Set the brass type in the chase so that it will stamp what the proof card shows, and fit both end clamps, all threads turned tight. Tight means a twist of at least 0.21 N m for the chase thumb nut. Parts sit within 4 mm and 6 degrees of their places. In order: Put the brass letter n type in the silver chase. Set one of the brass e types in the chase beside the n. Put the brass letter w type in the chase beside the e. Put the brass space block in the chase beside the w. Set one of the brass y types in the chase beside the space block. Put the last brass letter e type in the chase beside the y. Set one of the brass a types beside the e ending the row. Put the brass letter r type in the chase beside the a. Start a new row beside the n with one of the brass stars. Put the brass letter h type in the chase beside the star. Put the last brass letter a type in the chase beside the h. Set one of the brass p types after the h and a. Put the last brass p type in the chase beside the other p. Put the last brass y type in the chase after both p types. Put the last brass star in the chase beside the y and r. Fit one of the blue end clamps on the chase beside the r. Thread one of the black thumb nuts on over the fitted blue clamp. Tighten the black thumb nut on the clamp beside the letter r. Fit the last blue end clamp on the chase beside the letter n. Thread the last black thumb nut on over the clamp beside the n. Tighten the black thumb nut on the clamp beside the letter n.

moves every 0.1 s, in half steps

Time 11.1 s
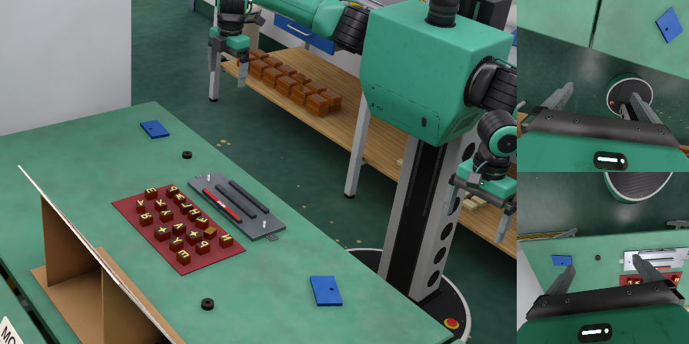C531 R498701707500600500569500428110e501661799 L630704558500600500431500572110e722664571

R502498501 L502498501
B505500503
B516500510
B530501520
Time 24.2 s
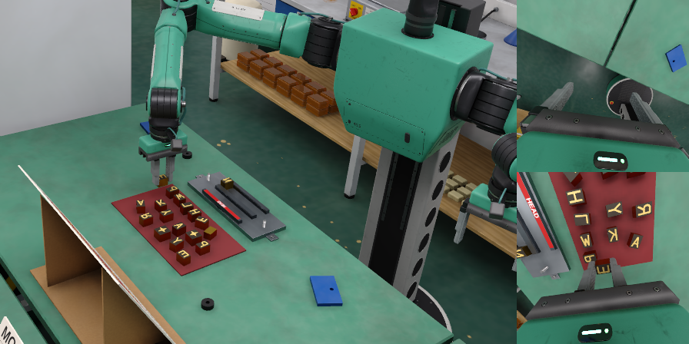C531 R466745643500600500419500441027e463665732 L632704535500600500422500562110e720664561

R616486526e503488508
R628492530e502494501
R629498530501498498500e499498497
R621500529e497498488
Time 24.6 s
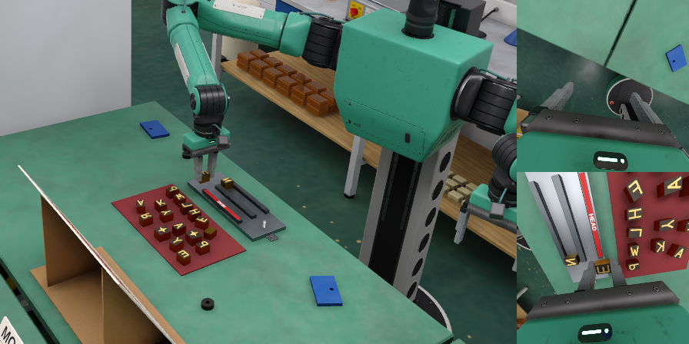C531 R489744648500600500420500440027e464664734 L632704535500600500422500562110e720664561

R607500526501498498500
R582504519
R556508513
R528506507
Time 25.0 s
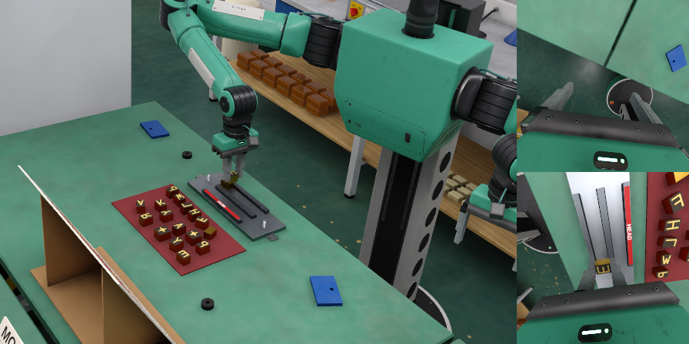C531 R508746652500600500420500439027e463664730 L632704535500600500422500562110e720664561

R509504504
R501502503
hold
R499500502
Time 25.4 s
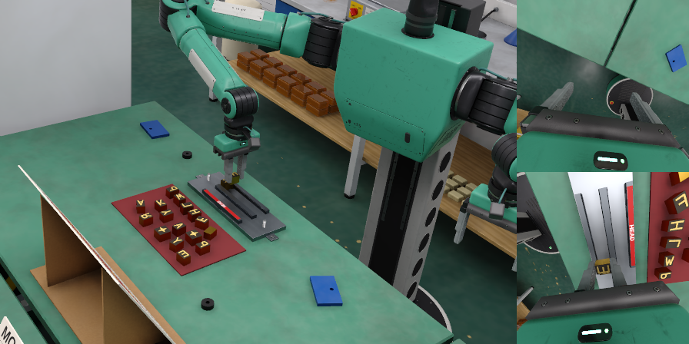C531 R508746652500600500420500440027e463664729 L632704535500600500422500562110e720664561

hold
hold
hold
R501516503
R500532504
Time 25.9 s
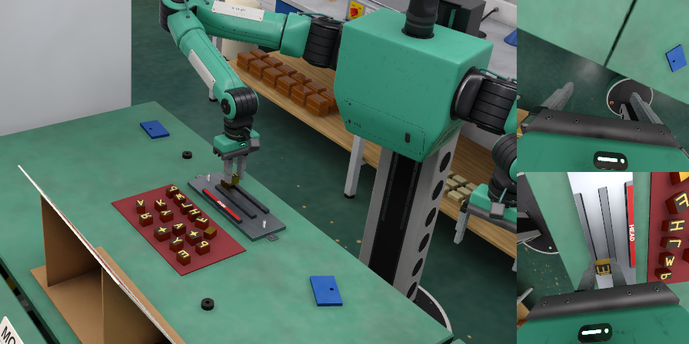C531 R508748652500600500420500440027e463665729 L632704535500600500422500562110e720664561

R497532505
R497522505
R497514505
R497508505
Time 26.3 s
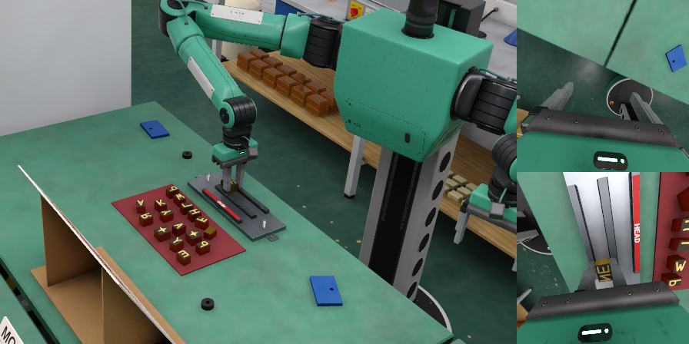C531 R508754653500600500420501439027e463668729 L632704535500600500422500562110e720664561

hold
R500502504500498500510
R501502503500498500506
hold
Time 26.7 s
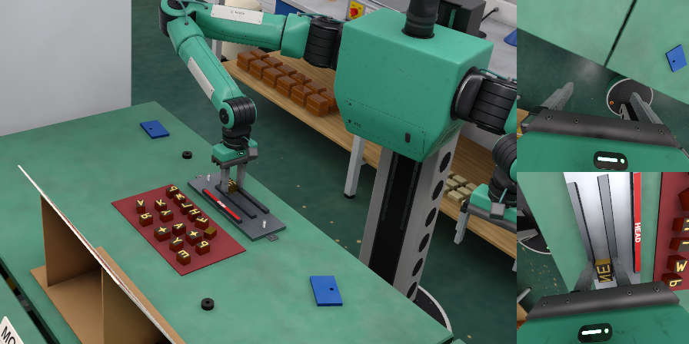C531 R507754653500600500421500439033e463668729 L632704535500600500422500562110e720664561

hold
R499498502
R499480502e501486503
R497462501500496500500
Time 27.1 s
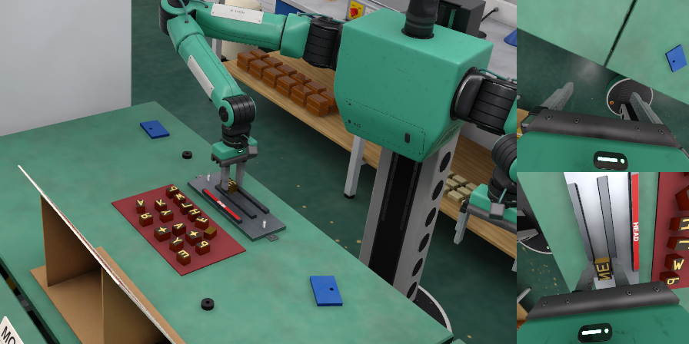C531 R507753653500600500421500439033e463667729 L632704535500600500422500562110e720664561

R486466493500470500500
R467482485500440500500
R446494474500420500500e500490496
R430496467500410500500e499492493
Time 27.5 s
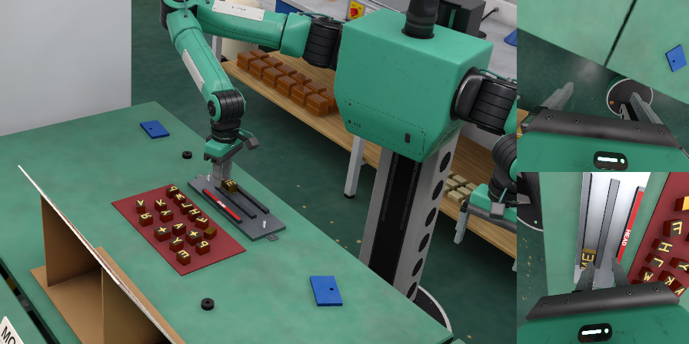C531 R498748649500600500457500410033e463664730 L632704535500600500422500562110e720664561

R423498461499404502500e499492484
R422500463497402501500e499494484
R428502466498402499500e499498479
R439504471500406500500e498504477
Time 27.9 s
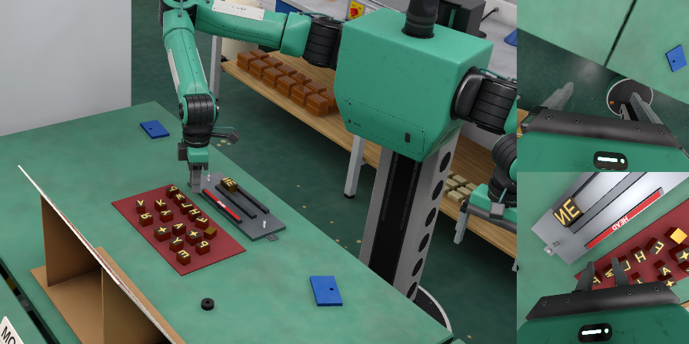C531 R482748641501600500528500404033e463663727 L632704535500600500422500562110e720664561

R453508478499420502500e498502481
R469508485499440502500
R485506495499468502500
R496504500
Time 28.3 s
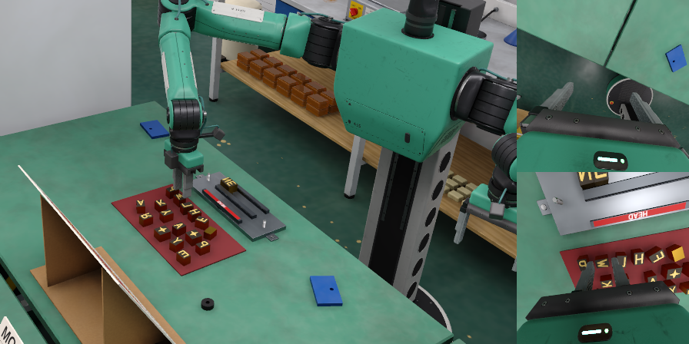C531 R476750638500600500560500420033e463664725 L632704535500600500422500562110e720664561

R499502502500498500500
hold
R502500501
hold
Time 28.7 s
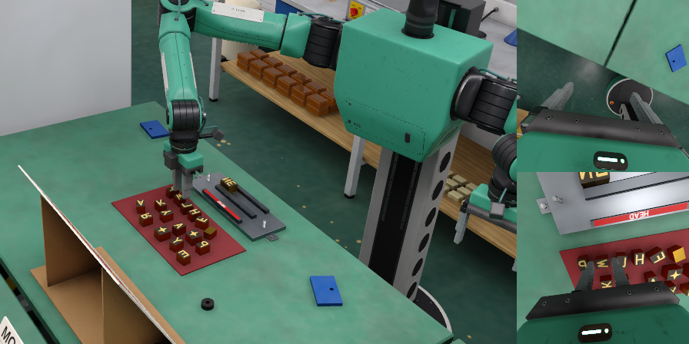C531 R476751638500600500561500421033e463664724 L632704535500600500422500562110e720664561

hold
hold
R500502504
R499504506
R499508506500498500500
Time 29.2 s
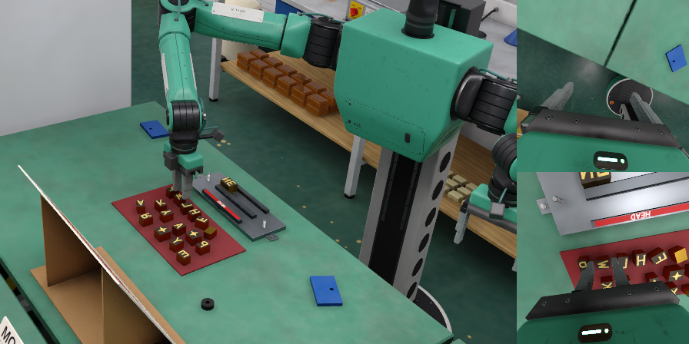C531 R476751638500600500561500421033e463664725 L632704535500600500422500562110e720664561

R500510504
R501514503
R502514501
R502508501
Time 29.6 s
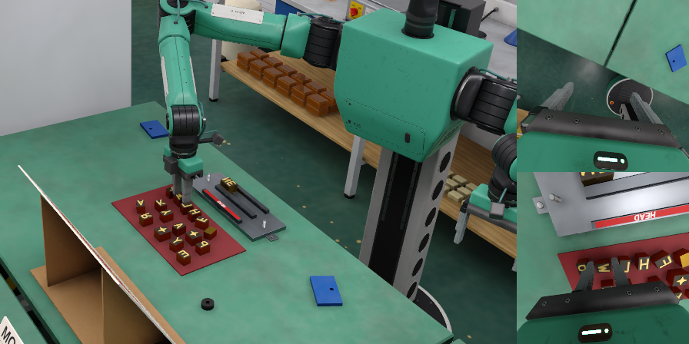C531 R476755638500600501562500421033e462666724 L632704535500600500422500562110e720664561

hold
hold
R501504503
R499508502
R499508502
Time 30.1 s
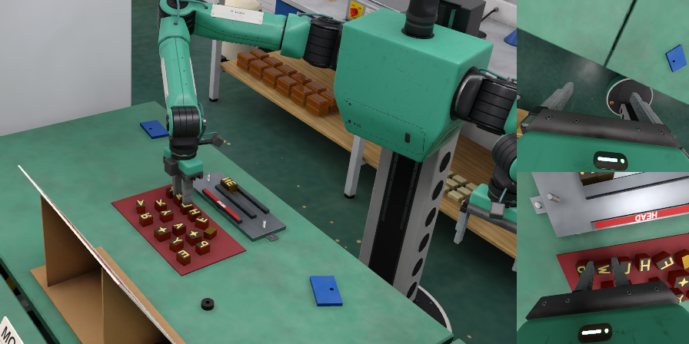C531 R476756638500600501562500421033e462666724 L632704535500600500422500562110e720664561

R501502503498500499467
hold
hold
hold
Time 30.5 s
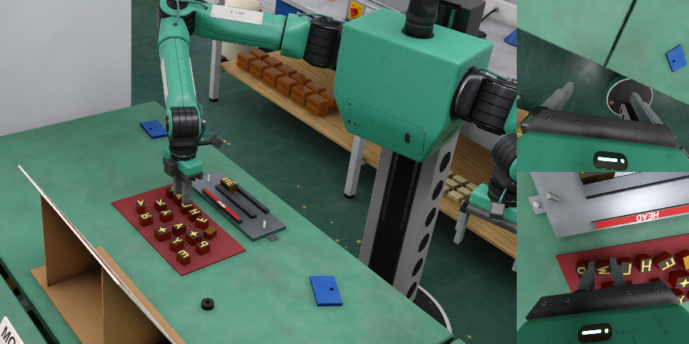C531 R476756639501600500562500421027e462666724 L632704535500600500422500562110e720664561

R500494500
R500470500
R504446502499506502500
R521444508502530501500
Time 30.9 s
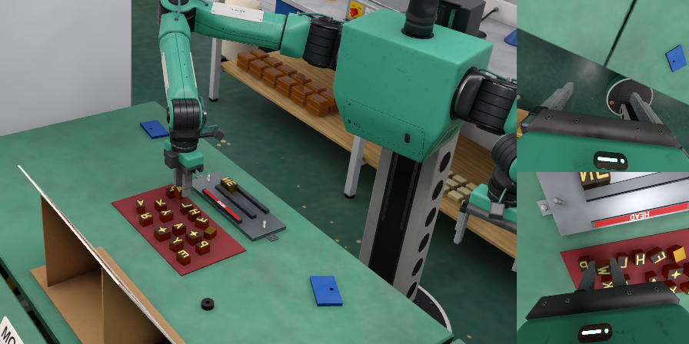C531 R477749639500600500558500419027e463665726 L632704535500600500422500562110e720664561

R541458513502558501500e502480505
R562474518500582500500e502484505
R579488524500592500500e501494498
R589494527501596498500e500498491
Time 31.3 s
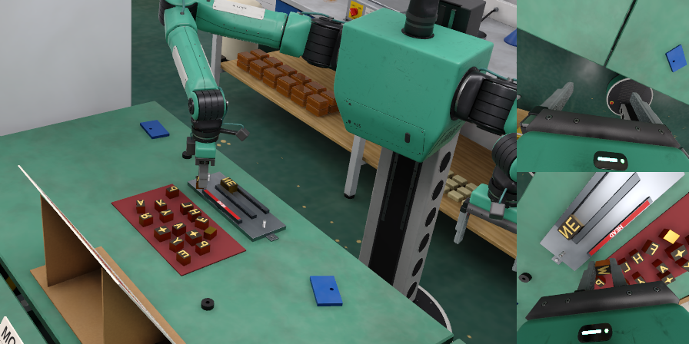C531 R491744643499600500500500400027e463662727 L632704535500600500422500562110e720664561

R592498526501598498500e498500486
R582500523500598500500e498502486
R572500521500594500500e499502479
R554502517499580497500e500502482
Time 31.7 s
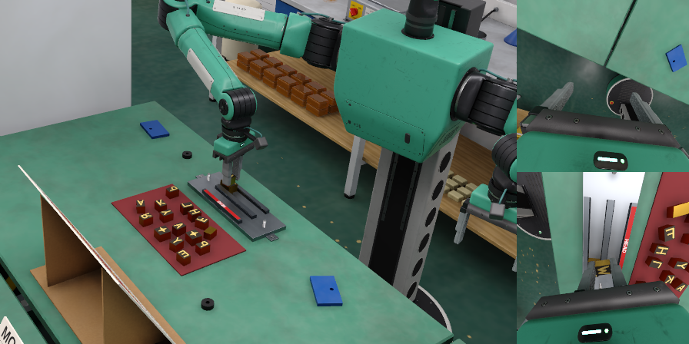C531 R508745647499600500435500424027e463662724 L632704535500600500422500562110e720664561

R539506512499560497500e499504484
R518508509500532500500e499510493
R506506505500510500500e500504496
Re501504498
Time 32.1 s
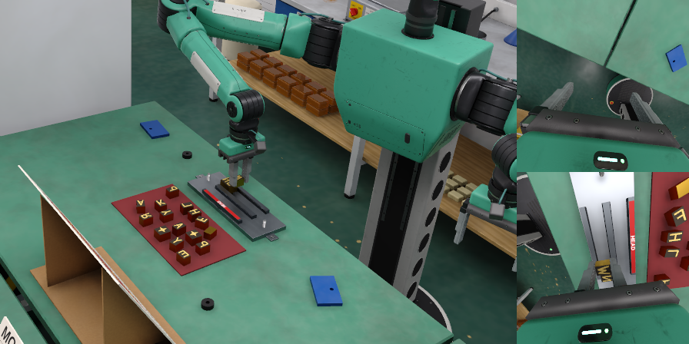C531 R511746648500600500421500439027e463663723 L632704535500600500422500562110e720664561

R500500500
hold
hold
hold
R499516502500502500500
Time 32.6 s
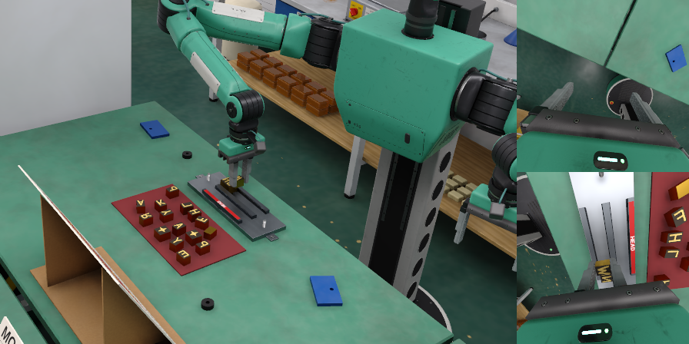C531 R511747648500600500421500439027e463663722 L632704535500600500422500562110e720664561

R499532502
R498534504
R497524505
R497514505
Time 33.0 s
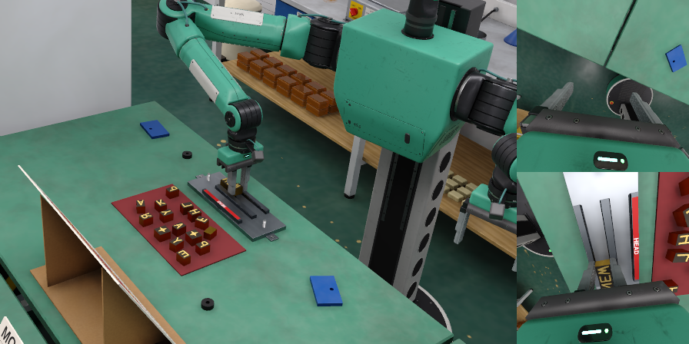C531 R511753649500600500420500439027e462666721 L632704535500600500422500562110e720664561

R497508505
hold
R498504504500500500510
R498504504500500500508
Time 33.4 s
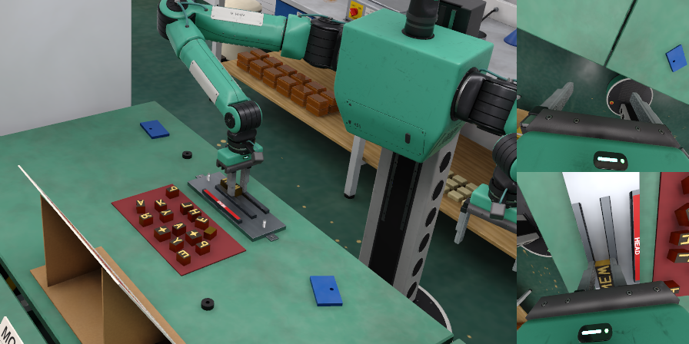C531 R511754649500600500421500439028e462667722 L632704535500600500422500562110e720664561

hold
hold
R499500502
R499482502e501484498
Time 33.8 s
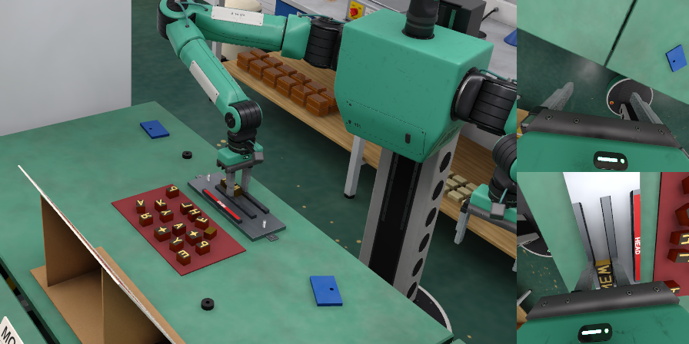C531 R511754649500600500421500439035e462667722 L632704535500600500422500562110e720664561

R498462499
R494466480500494500500
R486482456500486500500
R476494424500480500500
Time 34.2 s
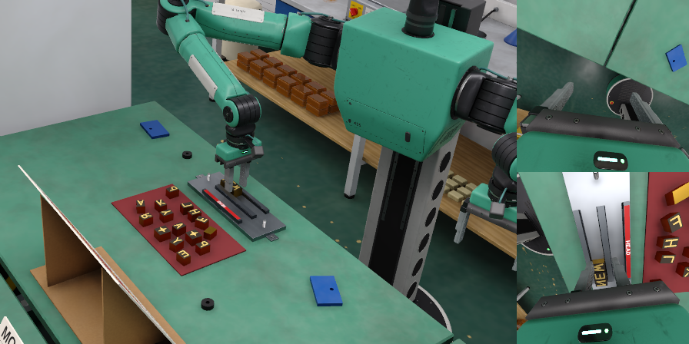C531 R509748644500600500424500435035e462663719 L632704535500600500422500562110e720664561

R469498401500478500500
R466500393500476500500e509494407
R466498393499476502500
R469500401497478501500
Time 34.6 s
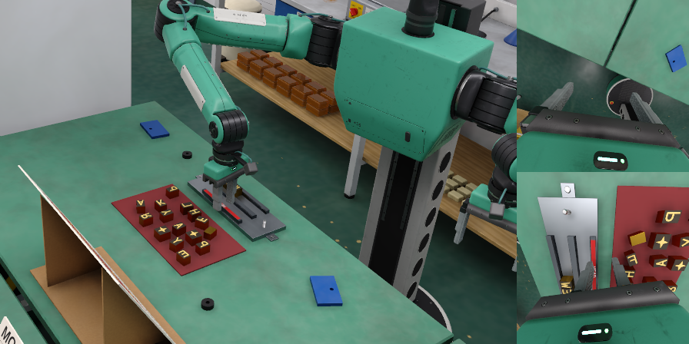C531 R502748621500600501436500423035e464662700 L632704535500600500422500562110e720663561

R472504414498478499500
R477508436498480499500
R485508457499486502500
R493506481499492502500
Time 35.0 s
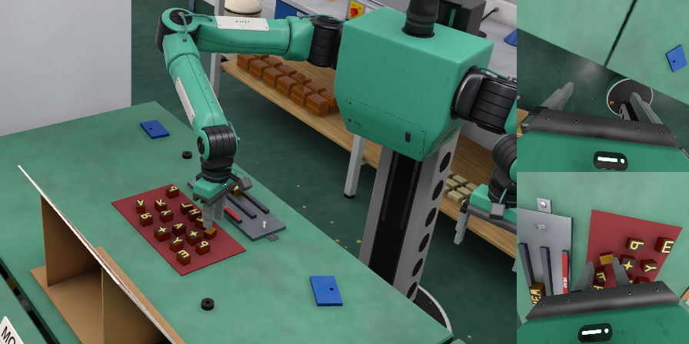C531 R497750606500600501447501415035e466665689 L632704535500600500422500562110e721663561

R500504496
R499504502
hold
hold
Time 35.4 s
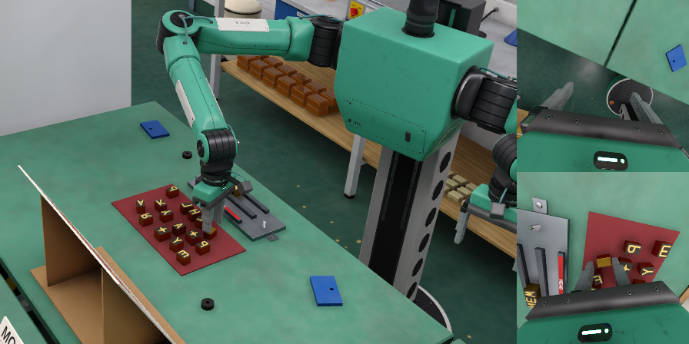C531 R497751605500600501449500414035e467665688 L632704535500600500422500562110e721663561

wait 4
R500498504
hold
R498498504
hold
hold
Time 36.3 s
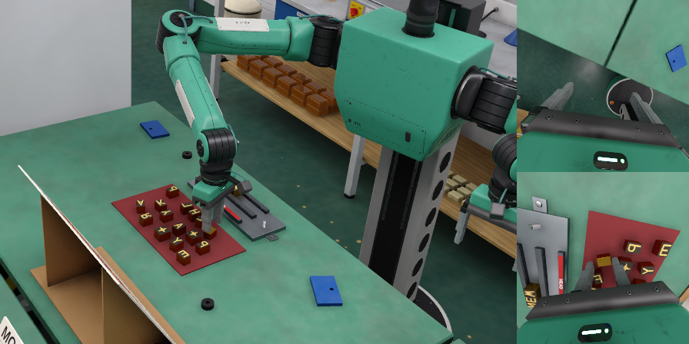C531 R497751606500600500449500414035e467665688 L632704535500600500422500562110e721663561

R500516500
R500532500
R500528500
R499514502498500499465
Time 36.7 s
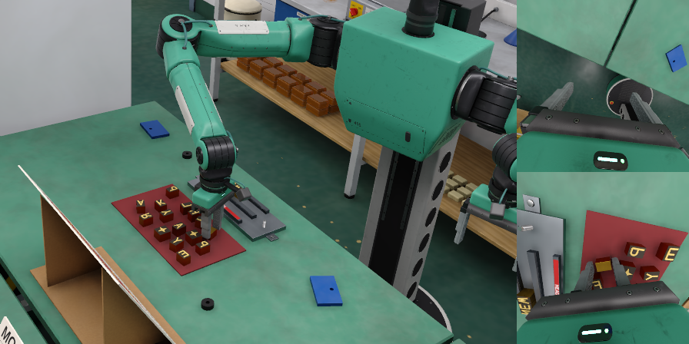C531 R497756605500600501449500414035e467668687 L632704535500600500422500562110e721663561

R501504503
hold
hold
R501496503
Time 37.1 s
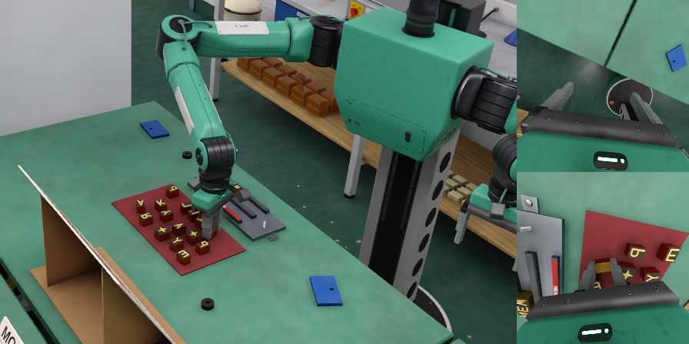C531 R497756605500600500449500414027e467668687 L632704535500600500422500562110e721663561

R501472503e502480501
R502448505500502500500
R509444524500508500500
R518454546500514500500
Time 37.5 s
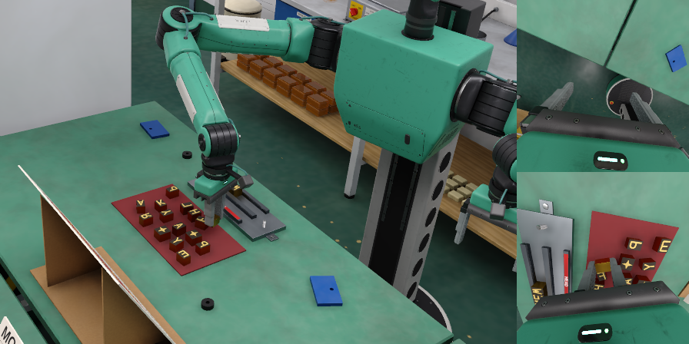C531 R498747608500600500445500416027e466663690 L632704535500600500422500562110e720665561

R530472572500518500500
R539486591500522500500
R543494600500524500500e489490566
R542498602503524499500
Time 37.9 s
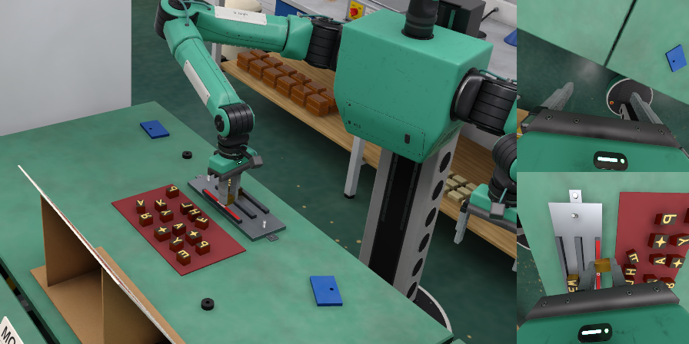C531 R506744628500600499432499426027e464660704 L632704535500600500422500562110e720664561

R540498592503522499500
R537502582501522498500
R527504564500518500500
R519508544500514500500
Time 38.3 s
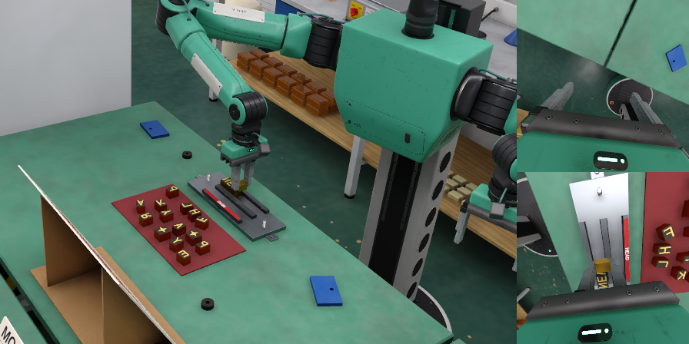C531 R513745643500600499422499437027e463662716 L632704535500600500422500562110e720664561

R509508522
R503506508
hold
hold
R499500502500502500500
